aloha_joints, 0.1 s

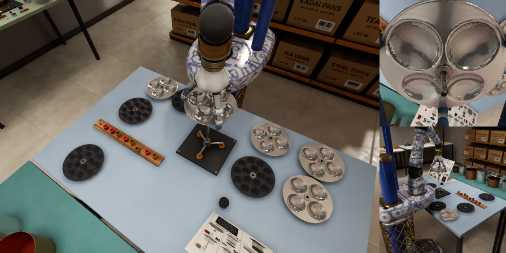R joints -17 12 8 115 -2 53 -78, 408 161 1049, -1 0 -100, -26 96 0, 142, tips 0 -84 144, 74 44 143, -74 43 143. Torso joints 585. Base. Camera 783 338 1515, -48 -33 -82, -53 85 -3
[-0.302, 0.212, 0.148, 2.009, -0.039, 0.932, -1.368, 1.00, 0.000, -0.084, 0.144, 0.074, 0.044, 0.143, -0.074, 0.043, 0.143, 0.585, 0.000, 0.000, 0.000]

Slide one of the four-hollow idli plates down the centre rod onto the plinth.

[-0.301, 0.212, 0.147, 2.016, -0.040, 0.924, -1.367, 0.99, 0.000, -0.076, 0.146, 0.067, 0.039, 0.146, -0.065, 0.037, 0.147, 0.585, 0.000, 0.000, 0.000]
